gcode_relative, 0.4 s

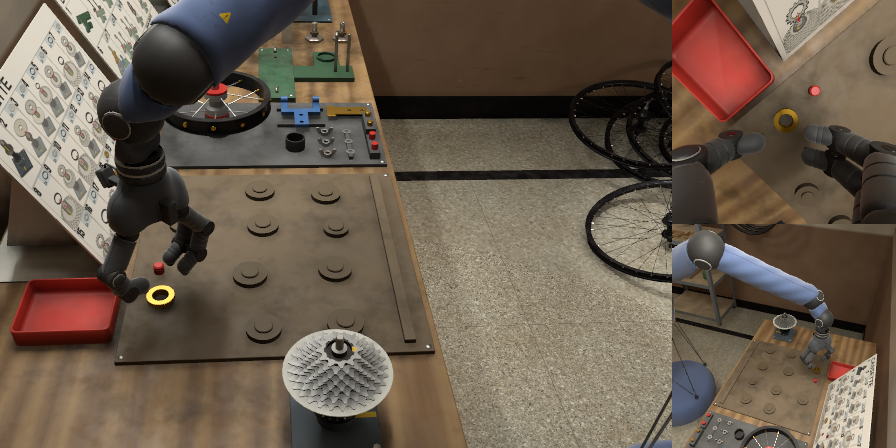R 777 -750 54, -1 1 -100, -99 -12 1, 43, tips 0 -33 158, 15 32 160, -15 32 160. Base. Camera 1137 -88 728, -58 -53 -62, -70 71 4

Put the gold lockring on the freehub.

G91 G1 X1.5 Y-10.5 Z-26.9 A0.3 B0.0 C8.6 S42.3
